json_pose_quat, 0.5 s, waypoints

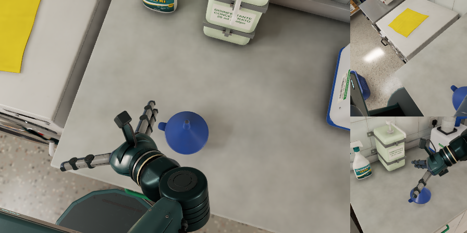R 355 -64 1250, 34 72 -61, 79 -57 -23, 106, tips 0 -93 100, 10 93 101, -10 93 101. Camera 267 -211 1875, 23 6 -97, 28 -96 1
{"arm": {"position": [0.355, -0.064, 1.250], "rotation": [0.289, -0.819, -0.363, -0.337], "gripper": 0.106, "thumb": [0.000, -0.093, 0.100], "index": [0.010, 0.093, 0.101], "middle": [-0.010, 0.093, 0.101]}}

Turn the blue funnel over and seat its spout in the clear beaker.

{"arm": {"position": [0.355, -0.201, 1.100], "rotation": [0.265, -0.772, -0.315, -0.484], "thumb": [0.000, -0.094, 0.099], "index": [0.010, 0.094, 0.100], "middle": [-0.010, 0.094, 0.100]}}
